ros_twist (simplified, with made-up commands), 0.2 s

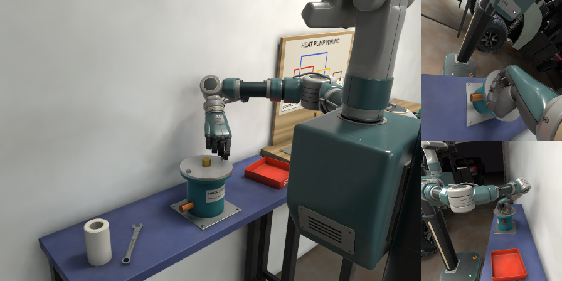R 504 -135 934, -5 3 -100, -83 55 6, 2, tips 18 34 106, 19 58 109, 7 45 62, -10 43 56, -22 41 51. Camera -198 606 1407, 66 -65 -38, -69 -72 2

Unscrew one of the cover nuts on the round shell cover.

twist: {linear: {x: 0.000, y: 0.000, z: 0.000}, angular: {x: 0.00, y: 0.00, z: 0.00}}
gripper: {position: 0.000}
thumb: {thumb_x: 0.000, thumb_y: 0.000, thumb_z: 0.000}
index: {index_x: 0.001, index_y: -0.004, index_z: -0.007}
middle: {middle_x: 0.000, middle_y: 0.000, middle_z: 0.000}
ring: {ring_x: 0.000, ring_y: 0.000, ring_z: 0.000}
little: {little_x: 0.000, little_y: 0.000, little_z: 0.000}
